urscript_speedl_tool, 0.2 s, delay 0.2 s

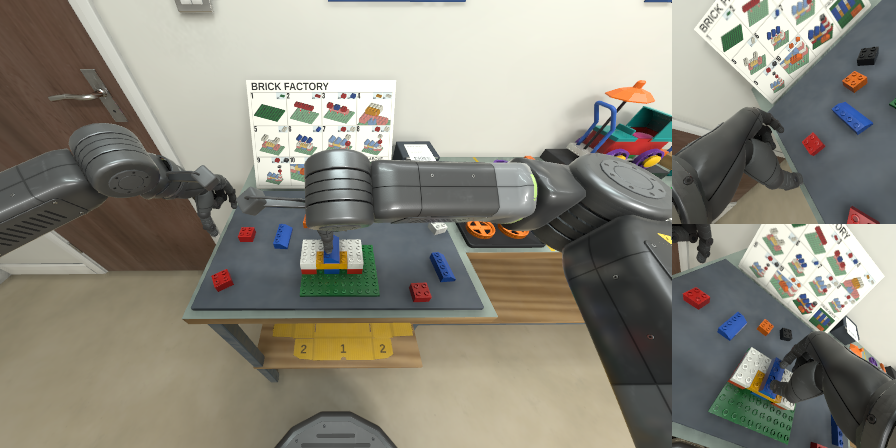R -12 338 286, 0 100 0, 0 0 100, 12, tips 17 28 126, 15 66 127, 6 44 74, -10 40 66, -21 39 59. L -249 347 359, 0 100 0, -16 0 -99, 49, tips 15 -3 125, 15 -90 125, 6 -44 74, -10 -40 66, -21 -39 60. Base. Head 0 34. Camera 435, 0 72 70, 100 0 0

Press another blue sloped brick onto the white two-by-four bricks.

speedl(in_tool([-0.214, -0.016, -0.034, 0.00, 0.00, -0.09]), a=5) # right
rq_move(243) # right
set_thumb([-0.004, 0.014, 0.001]) # right
set_index([-0.004, -0.010, 0.000]) # right
set_middle([0.000, 0.000, 0.000]) # right
set_ring([0.000, 0.000, 0.000]) # right
set_little([0.000, 0.000, 0.000]) # right
speedl(in_tool([0.056, -0.008, -0.036, 0.00, 0.01, -0.04]), a=5) # left
rq_move(126) # left
set_thumb([0.000, 0.000, 0.000]) # left
set_index([0.000, 0.000, 0.000]) # left
set_middle([0.000, 0.000, 0.000]) # left
set_ring([0.000, 0.000, 0.000]) # left
set_little([0.000, 0.000, 0.000]) # left
set_base([0.000, 0.000, 0.00])
set_head([0.00, 0.00])
